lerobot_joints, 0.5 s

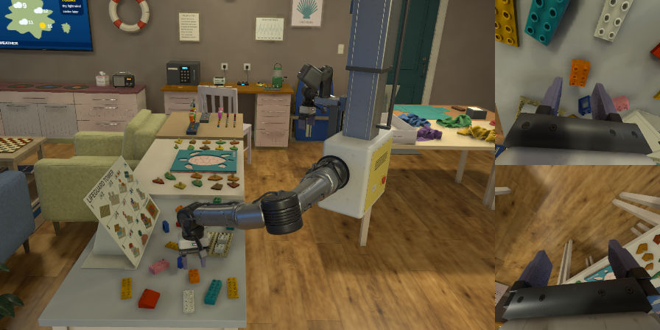R joints 107 74 -82 110 -76 111 -141, 420 -420 292, 0 0 -100, 0 100 0, 94. L joints 54 103 -72 107 93 -71 -39, 309 615 61, 0 -1 -100, 67 74 0, 48. Torso joints 279. Base. Camera -439 1446 832, 51 -78 -36, -83 -56 2
{"right_j1.pos": 107.0, "right_j2.pos": 73.8, "right_j3.pos": -81.8, "right_j4.pos": 109.8, "right_j5.pos": -76.4, "right_j6.pos": 111.2, "right_j7.pos": -141.0, "right_grip.pos": 100, "left_j1.pos": 53.9, "left_j2.pos": 103.4, "left_j3.pos": -72.2, "left_j4.pos": 106.6, "left_j5.pos": 93.2, "left_j6.pos": -70.9, "left_j7.pos": -38.6, "left_grip.pos": 52, "t1.pos": 278.6, "forward.pos": 0.0, "left.pos": 0.0, "turn_left.pos": 0.0}

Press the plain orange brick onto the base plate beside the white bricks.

{"right_j1.pos": 107.1, "right_j2.pos": 73.8, "right_j3.pos": -81.8, "right_j4.pos": 109.8, "right_j5.pos": -76.5, "right_j6.pos": 111.2, "right_j7.pos": -141.0, "right_grip.pos": 100, "left_j1.pos": 53.1, "left_j2.pos": 103.2, "left_j3.pos": -73.8, "left_j4.pos": 105.8, "left_j5.pos": 92.5, "left_j6.pos": -68.8, "left_j7.pos": -38.0, "left_grip.pos": 52, "t1.pos": 278.5, "forward.pos": 0.0, "left.pos": -0.1, "turn_left.pos": 0.0}
